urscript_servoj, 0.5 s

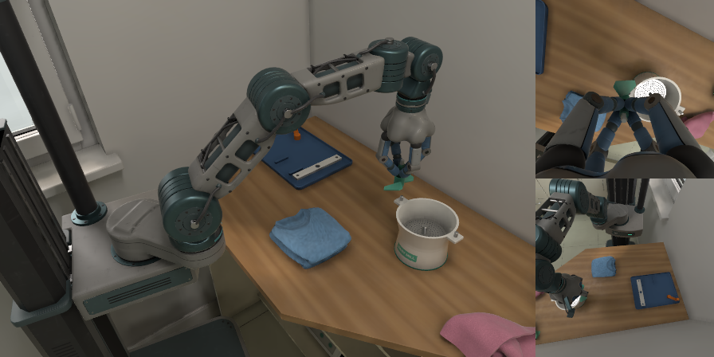R joints 48 -44 40 54 -9 86 106, 656 -139 202, 0 1 -100, -20 -98 -1, 8, tips 0 -14 156, 12 0 157, 0 13 156, -14 0 156. Torso joints 578. Base. Camera 129 -781 793, 24 76 -60, 93 -36 -8
servoj([0.8298, -0.7679, 0.6986, 0.9400, -0.1494, 1.4996, 1.8551])
rq_move(242)
set_thumb([0.000, -0.014, 0.156])
set_index([0.012, 0.000, 0.157])
set_middle([0.000, 0.013, 0.156])
set_ring([-0.014, 0.000, 0.156])
set_torso([0.578])
set_base([0.000, 0.000, 0.0000])

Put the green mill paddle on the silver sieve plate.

servoj([0.7309, -0.4673, 0.8258, 0.7788, -0.2396, 1.5326, 1.7446])
rq_move(255)
set_thumb([0.000, 0.000, 0.149])
set_index([-0.008, -0.002, 0.145])
set_middle([0.000, -0.006, 0.144])
set_ring([0.007, -0.002, 0.144])
set_base([0.000, 0.000, 0.0004])
